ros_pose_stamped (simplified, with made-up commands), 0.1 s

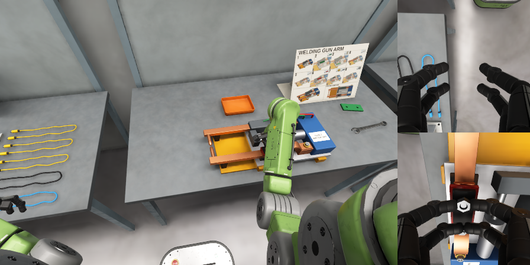R 470 -384 104, 1 -17 -99, 100 8 -1, 13, tips 18 -14 130, 18 15 131, -18 7 128, -18 -8 128. L 304 534 183, 0 0 -100, -100 0 0, 45, tips 18 31 147, 18 -30 147, -18 -30 147, -18 30 147. Base. Head -9 54. Camera 106 -11 804, 57 -9 -81, -15 -99 0
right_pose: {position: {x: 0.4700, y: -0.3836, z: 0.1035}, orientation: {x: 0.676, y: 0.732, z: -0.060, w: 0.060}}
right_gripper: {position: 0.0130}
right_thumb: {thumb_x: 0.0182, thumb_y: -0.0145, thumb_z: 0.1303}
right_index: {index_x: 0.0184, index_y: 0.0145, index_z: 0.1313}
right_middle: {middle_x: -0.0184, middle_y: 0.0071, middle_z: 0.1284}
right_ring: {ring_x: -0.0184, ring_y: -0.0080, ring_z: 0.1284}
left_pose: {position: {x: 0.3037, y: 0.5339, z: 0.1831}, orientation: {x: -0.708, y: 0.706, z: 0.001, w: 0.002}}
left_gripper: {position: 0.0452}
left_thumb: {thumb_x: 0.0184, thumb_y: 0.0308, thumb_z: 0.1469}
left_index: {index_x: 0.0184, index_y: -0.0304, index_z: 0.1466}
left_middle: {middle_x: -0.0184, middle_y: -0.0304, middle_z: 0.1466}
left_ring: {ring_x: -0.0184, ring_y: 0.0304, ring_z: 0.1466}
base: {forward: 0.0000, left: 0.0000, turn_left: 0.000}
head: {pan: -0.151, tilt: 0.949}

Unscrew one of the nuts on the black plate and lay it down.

right_pose: {position: {x: 0.4783, y: -0.3799, z: 0.1040}, orientation: {x: 0.447, y: 0.890, z: -0.039, w: 0.078}}
right_gripper: {position: 0.0000}
right_thumb: {thumb_x: 0.0183, thumb_y: -0.0114, thumb_z: 0.1292}
right_index: {index_x: 0.0184, index_y: 0.0068, index_z: 0.1277}
right_middle: {middle_x: -0.0184, middle_y: 0.0068, middle_z: 0.1284}
right_ring: {ring_x: -0.0184, ring_y: -0.0077, ring_z: 0.1283}
left_pose: {position: {x: 0.3033, y: 0.5341, z: 0.1831}, orientation: {x: -0.708, y: 0.706, z: 0.001, w: 0.002}}
left_gripper: {position: 0.0455}
left_thumb: {thumb_x: 0.0184, thumb_y: 0.0308, thumb_z: 0.1470}
left_index: {index_x: 0.0184, index_y: -0.0308, index_z: 0.1467}
left_middle: {middle_x: -0.0184, middle_y: -0.0308, middle_z: 0.1467}
left_ring: {ring_x: -0.0184, ring_y: 0.0308, ring_z: 0.1467}
base: {forward: 0.0000, left: 0.0002, turn_left: 0.000}
